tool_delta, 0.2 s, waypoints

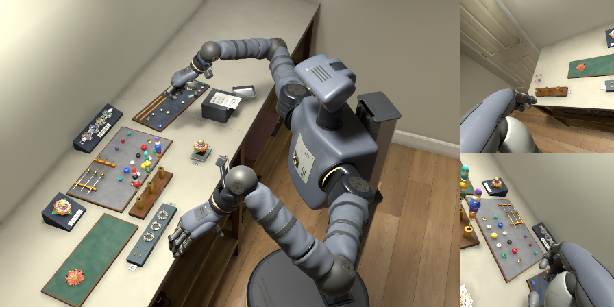R -168 1206 1546, -4 100 -1, -99 -4 -14, 24, tips 17 20 106, 17 74 108, 6 44 74, -10 40 66, -21 39 59. L -73 1046 782, 0 100 0, 96 0 28, 96, tips 15 12 123, 21 -106 124, 4 -106 125, -13 -107 122, -28 -104 102. Base. Camera 1420, 1 69 72, 100 -1 0

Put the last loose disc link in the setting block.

R447493513501499497499t500500501i500499500m500500500r500500499l500500500 L500500500 B500500500
